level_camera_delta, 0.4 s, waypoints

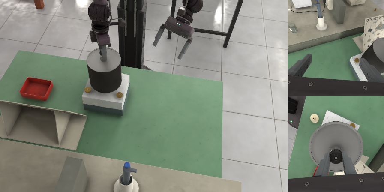R -141 915 917, 0 100 0, 32 0 -95, 27. L 128 846 871, -44 64 -63, -81 0 58, 110. Base. Camera 2025, 3 80 60, 100 -4 0

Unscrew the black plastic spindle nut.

R499500499501469500511 B500500500
